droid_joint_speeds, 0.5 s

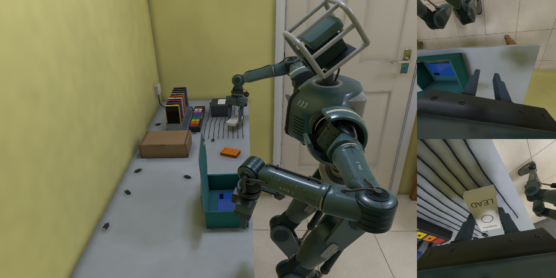R joints 95 95 -112 82 111 -70 -83, 345 -570 58, 15 28 -95, -89 46 0, 51. L joints 121 93 -119 127 95 -82 14, 336 348 152, 10 -18 -98, 35 93 -13, 30. Torso joints 375. Base. Camera 364 1158 874, 7 -88 -48, -100 -4 -7

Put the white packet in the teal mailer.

[0.31, 0.21, -0.05, 0.88, -0.46, 0.07, 1.29, 0.55, 0.00, 0.00, 0.00, 0.00, 0.00, 0.00, 0.00, 0.72, -0.001, 0.000, 0.000, 0.000]
